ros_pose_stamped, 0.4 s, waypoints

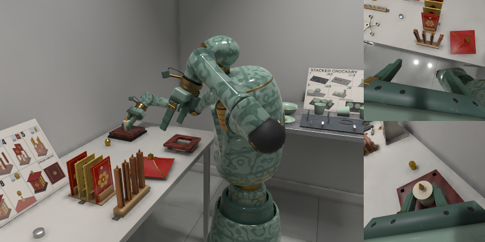R 662 -304 65, 53 63 -57, 77 -64 1, 38. L 306 375 329, 43 0 -90, -32 -93 -15, 110. Base. Camera 196 1256 649, 9 -94 -33, -100 -8 -2
right_pose: {position: {x: 0.6620, y: -0.3041, z: 0.0646}, orientation: {x: -0.801, y: -0.379, z: -0.421, w: 0.193}}
right_gripper: {position: 0.0378}
left_pose: {position: {x: 0.3062, y: 0.3746, z: 0.3286}, orientation: {x: -0.959, y: 0.178, z: -0.219, w: 0.040}}
left_gripper: {position: 0.1100}
base: {forward: 0.0000, left: 0.0000, turn_left: 0.000}

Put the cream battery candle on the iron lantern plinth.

right_pose: {position: {x: 0.6622, y: -0.3040, z: 0.0640}, orientation: {x: -0.800, y: -0.382, z: -0.419, w: 0.198}}
right_gripper: {position: 0.0658}
left_pose: {position: {x: 0.3066, y: 0.3749, z: 0.3283}, orientation: {x: -0.959, y: 0.178, z: -0.219, w: 0.040}}
